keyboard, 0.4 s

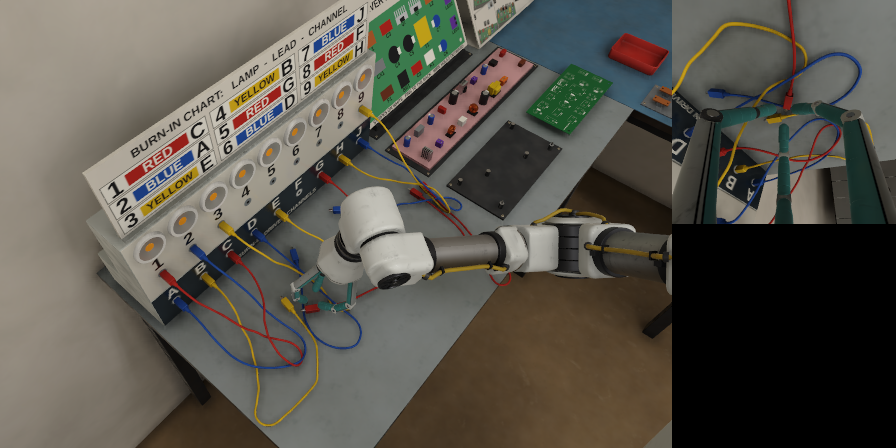R -34 902 469, -31 95 6, -16 1 -99, 25, tips 0 -19 200, 16 9 200, -16 9 200. Base. Camera 957, 1 82 58, 100 -1 0

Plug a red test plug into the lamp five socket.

> a2 f14 s3 q6
